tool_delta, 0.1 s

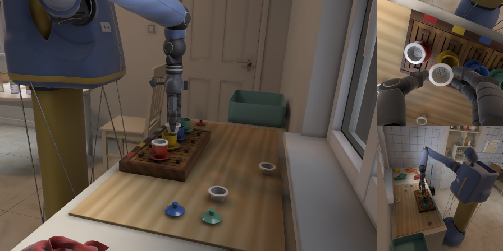R -42 314 1028, 1 100 -1, -1 1 100, 50, tips 0 -37 176, 15 36 178, -15 36 178. Base. Camera 475, 1 30 95, 100 -4 0

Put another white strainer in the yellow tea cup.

R513524505499501500486t500510498i500491499m500493498 B500500500
